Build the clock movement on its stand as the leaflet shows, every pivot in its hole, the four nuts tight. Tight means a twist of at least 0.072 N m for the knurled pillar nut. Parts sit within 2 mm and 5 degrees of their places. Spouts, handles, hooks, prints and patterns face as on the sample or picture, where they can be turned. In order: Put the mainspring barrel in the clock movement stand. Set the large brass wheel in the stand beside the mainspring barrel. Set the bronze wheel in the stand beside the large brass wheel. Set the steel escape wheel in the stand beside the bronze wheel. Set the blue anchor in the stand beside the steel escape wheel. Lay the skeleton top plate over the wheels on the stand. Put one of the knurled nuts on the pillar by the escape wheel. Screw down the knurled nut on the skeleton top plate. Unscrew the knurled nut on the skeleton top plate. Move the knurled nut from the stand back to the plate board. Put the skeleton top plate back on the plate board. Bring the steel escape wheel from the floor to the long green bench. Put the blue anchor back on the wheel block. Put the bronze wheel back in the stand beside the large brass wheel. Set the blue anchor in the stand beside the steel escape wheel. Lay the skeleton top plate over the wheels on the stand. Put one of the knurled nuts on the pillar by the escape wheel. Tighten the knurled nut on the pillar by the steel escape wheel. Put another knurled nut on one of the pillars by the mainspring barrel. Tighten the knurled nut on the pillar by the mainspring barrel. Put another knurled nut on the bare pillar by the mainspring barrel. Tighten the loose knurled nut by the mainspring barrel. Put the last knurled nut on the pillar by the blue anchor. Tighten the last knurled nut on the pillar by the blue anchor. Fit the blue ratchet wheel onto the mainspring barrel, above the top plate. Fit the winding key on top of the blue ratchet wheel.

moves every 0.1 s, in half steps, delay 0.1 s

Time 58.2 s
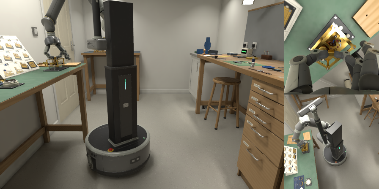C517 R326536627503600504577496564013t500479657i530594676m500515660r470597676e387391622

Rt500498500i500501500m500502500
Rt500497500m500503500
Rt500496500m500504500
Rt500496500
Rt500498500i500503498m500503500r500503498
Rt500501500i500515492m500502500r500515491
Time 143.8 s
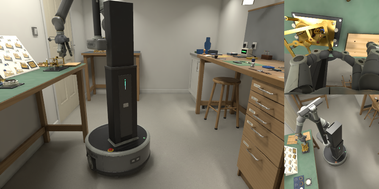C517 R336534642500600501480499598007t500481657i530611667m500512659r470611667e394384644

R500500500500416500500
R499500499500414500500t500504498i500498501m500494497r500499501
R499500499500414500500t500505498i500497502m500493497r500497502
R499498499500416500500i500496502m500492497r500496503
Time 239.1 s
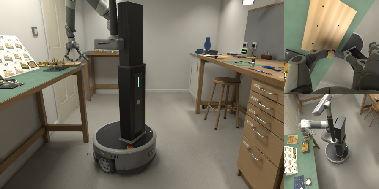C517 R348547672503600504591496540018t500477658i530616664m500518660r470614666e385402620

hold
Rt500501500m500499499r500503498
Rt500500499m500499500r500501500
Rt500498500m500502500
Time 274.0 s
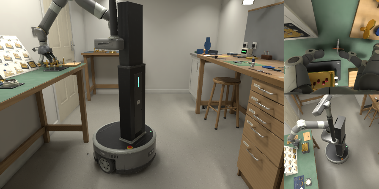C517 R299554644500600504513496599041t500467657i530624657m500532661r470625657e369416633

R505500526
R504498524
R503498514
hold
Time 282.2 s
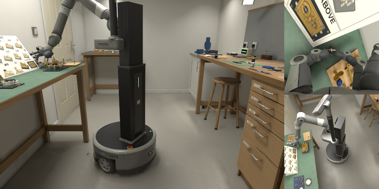C517 R278552645440579489428453551013t500481658i530625657m500517660r470624657e370413657

hold
hold
hold
hold
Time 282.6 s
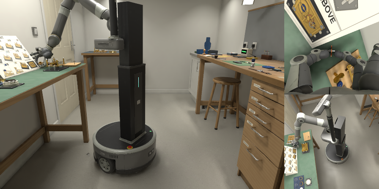C517 R277553645440579489428453551013t500481658i530625657m500517660r470624657e369413657

hold
Rt500506500m500495500
hold
Rm500495500
Rt500504500m500494500
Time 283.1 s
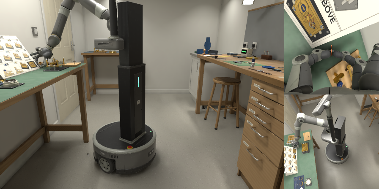C517 R277553645440579489428453551004t500486658i530625657m500513660r470624657e369413657

Rt500504500m500495500
Rt500504500m500495500
Rt500500499m500498498
Rt500501498i500496504m500495496r500497503
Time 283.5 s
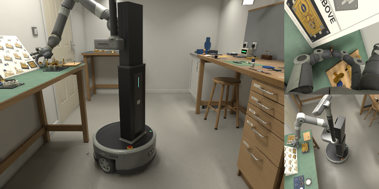C517 R277553645440579489428453551000t500488659i530625657m500509661r470624657e369413657

Rt500502497i500493506m500494495r500493506
R500498500i500493506m500495497r500492506
R500494500i500492506m500495498r500492506
R503490500i500492506r500492506
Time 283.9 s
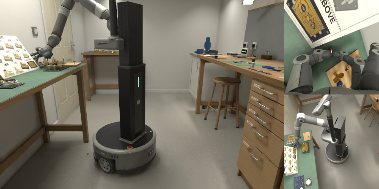C517 R277553645440579489428453551000t500488657i530617663m500508659r470616663e370413657

R504488501i500492506r500492505
R506484503t500503499i500492505r500492505
R507482502i500492505r500492505
R507484502i500493504r500492504
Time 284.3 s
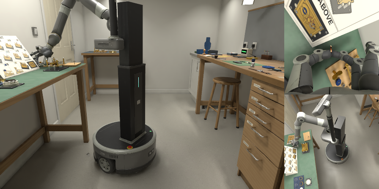C517 R278549645440579489428453551000t500488657i530607670m500508660r470607670e372410658

R506490500i500493504r500492504
R500494500i500494503r500493504
hold
Ri500496502r500495503
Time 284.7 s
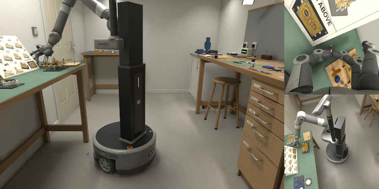C517 R279548645440579489428453551000t500488657i530600674m500508660r470598674e373409658

hold
R503498500500502497500
R503496500500504494500
R503490500500504494500
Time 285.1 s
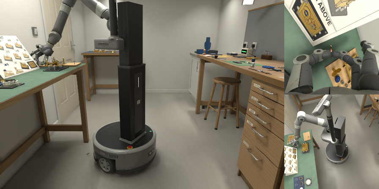C517 R279548645441580490428454552000t500488657i530597676m500508660r470595676e373409658

R504484501502506493500
R508480503502506493500
R510474502500506492500
R511470503502508490500
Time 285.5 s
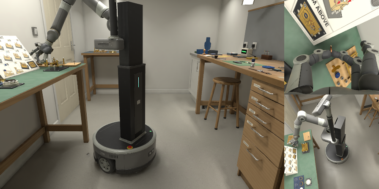C517 R281543645446584492428458555000t500488657i530597676m500508660r470595676e376405656

R513466504503508492500
R520462500502508493500
R525458500500508492500
R530456496500506492500
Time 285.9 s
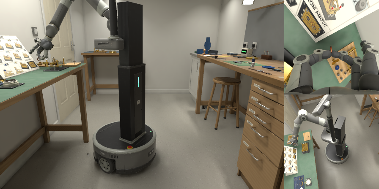C517 R285535646450587497429462559000t500488657i530597676m500508660r470595676e382399653

R536458491502506490500
R541462485502506487500
R547466480502504487500
R553472474500504486500e537474492
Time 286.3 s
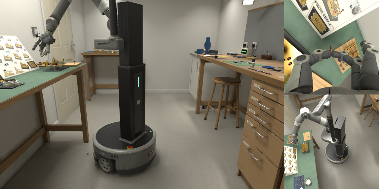C517 R294527643457590499428467561000t500488657i530597676m500508660r470595676e391392649

R556478468500504486500
R559482466502504487500
R560484461500504489500
R560484456502506490500
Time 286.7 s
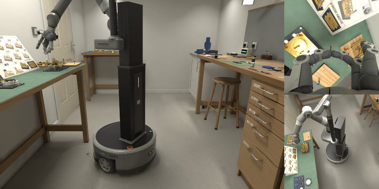C517 R307522635466594501428473564000t500488657i530597676m500508660r470595676e400386646

R560486450502504490500
R553488440503502492500
R544492433504502493500
R535496427504500493500
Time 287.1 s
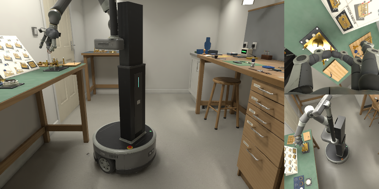C517 R319519623471596504428476565000t500488657i530597676m500508660r470595676e407383639

R524500421504498493500
R515504418504498496500
R511506417503500497500
R513506415504500499500
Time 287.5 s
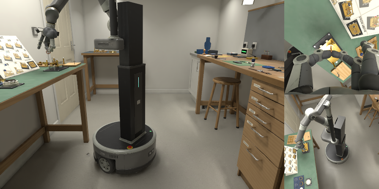C517 R324520605474596507427476564000t500488657i530597676m500508660r470595676e406385630

R513504415506500500500
R513504418504502501500
R513504418504502501500
R513504421503502503500
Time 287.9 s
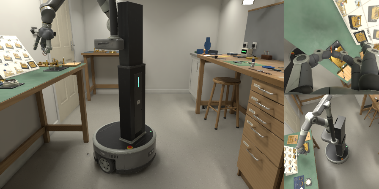C517 R326521586474596511428473564000t500488657i530597676m500508660r470595676e405388620

R511504422504504504500
R511508425504504504500
R513512427503504506500
R510520432506506506500
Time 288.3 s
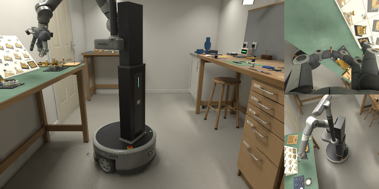C517 R329523569471595515431469565000t500488657i530597676m500508660r470595676e405393609

R508532442507508504500
R508542451507510504500
R506548463507510504500
R505550473508512506500
